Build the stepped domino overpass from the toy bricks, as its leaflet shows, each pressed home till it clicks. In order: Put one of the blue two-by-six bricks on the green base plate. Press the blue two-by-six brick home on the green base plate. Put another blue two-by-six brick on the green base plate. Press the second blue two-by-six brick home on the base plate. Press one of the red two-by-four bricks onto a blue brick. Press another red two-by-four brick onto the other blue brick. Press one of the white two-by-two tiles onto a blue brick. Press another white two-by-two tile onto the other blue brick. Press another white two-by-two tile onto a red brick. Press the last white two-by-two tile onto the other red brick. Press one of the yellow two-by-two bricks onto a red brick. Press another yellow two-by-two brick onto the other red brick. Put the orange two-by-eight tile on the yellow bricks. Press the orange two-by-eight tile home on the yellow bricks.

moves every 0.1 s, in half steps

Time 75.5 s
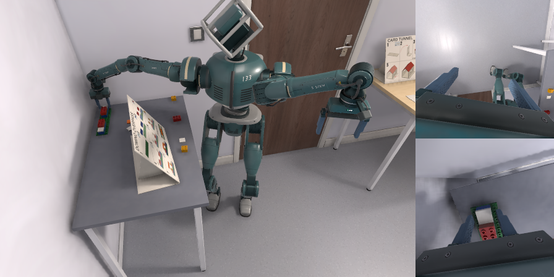C543 R326728582500600502598500521049e396648565 L604643415500600500402500517110e546622450

R500480500
R504462499
R514444493500496500500
R520430484500492500500
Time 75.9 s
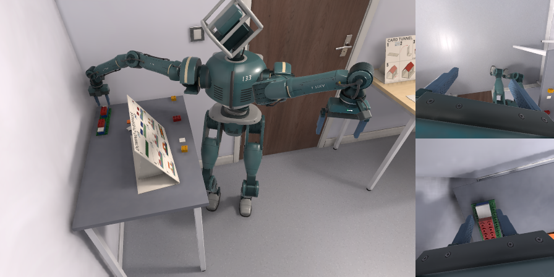C543 R328720581500600502598500522049e398641568 L603643415500600500402500517110e546622450

R528428473500490500500
R546444454498484500500
R565458440498478500500
R580482426500472500500
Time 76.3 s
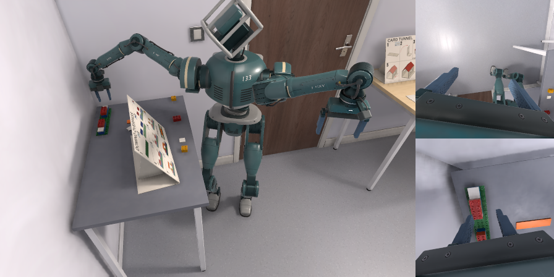C543 R337708572499600502594500533049e406622573 L603643415500600500402500517110e546622450

R590508418500470498500
R593532415498468498500
R592548417498468498500
R590556418498470498500
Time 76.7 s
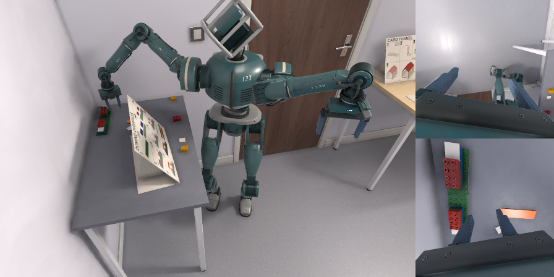C543 R356713554499600502584500554049e412611573 L604643415500600500402500517110e546622450

R587562422498472498500
R575562431500476498500
R560556445500480498500
R542544462498486500500
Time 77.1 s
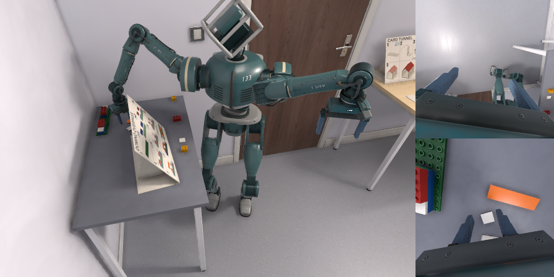C543 R373726539500600502572498569049e408611566 L604643415500600500402500517110e546622450

R525530478498492500500
R512516490
hold
hold
